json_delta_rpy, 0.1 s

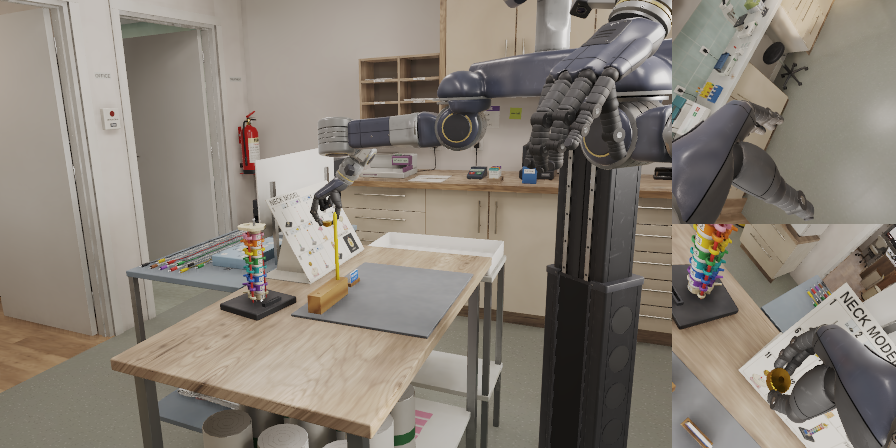R 222 -692 202, -1 0 -100, 85 -53 0, 25, tips 15 27 124, 23 67 125, 6 66 125, -10 42 56, -22 42 51. L 363 378 499, 0 0 -100, -100 0 0, 96, tips 15 12 123, 21 -106 124, 4 -106 125, -13 -107 122, -28 -104 102. Base. Camera 831 805 565, -38 -90 -23, -92 40 -4

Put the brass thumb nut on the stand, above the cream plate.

{"right": {"position": {"x": 23.0, "y": 6.8, "z": 14.6}, "rotation": {"roll": -0.1, "pitch": -0.2, "yaw": 5.2}, "grip": 0.11}}
